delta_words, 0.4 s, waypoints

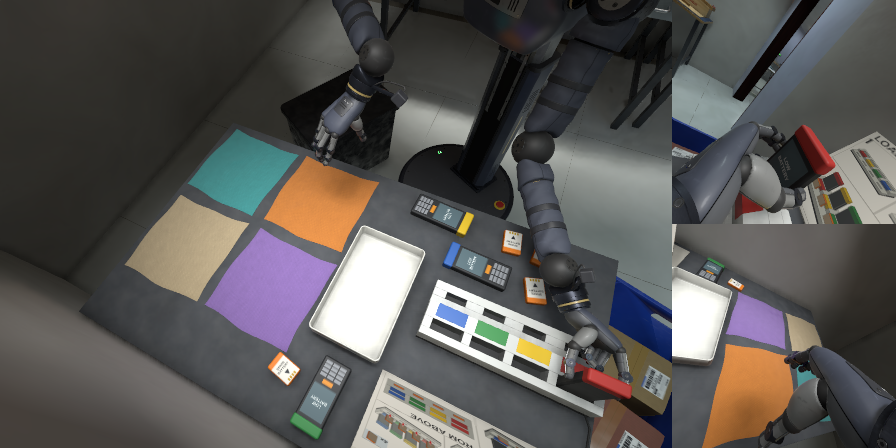R -22 690 587, 0 100 0, -82 0 -58, 96, tips 15 -12 123, 21 106 124, 4 106 125, -13 107 122, -28 104 102. L 443 779 64, -44 18 -88, -89 2 45, 63, tips 19 -9 125, 25 -87 126, 8 -86 125, -10 -43 56, -22 -42 51. Base. Camera 891, -5 88 48, 100 6 0

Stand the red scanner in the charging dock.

R down 1 near 2 tipaway 0 L down 14 tipaway 1 close 15t493477497i499506500m498514498r500500500l500500500
